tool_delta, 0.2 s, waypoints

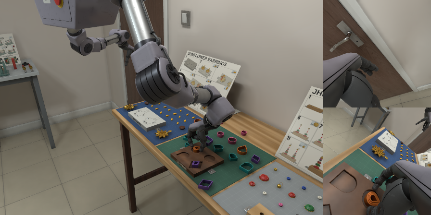R 129 583 826, 1 100 -3, -55 3 84, 20, tips 14 22 124, 23 70 125, 5 43 70, -11 41 62, -27 39 56. L -209 455 1644, 0 100 0, -67 0 -74, 96, tips 15 12 123, 26 -105 124, 5 -106 125, -16 -106 122, -40 -102 103. Base. Camera 614, -1 44 90, 100 3 0

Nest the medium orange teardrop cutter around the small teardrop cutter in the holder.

R500500490500500500501t500500500i500502500m500500500r500500500l500500500 L500500500 B500500500
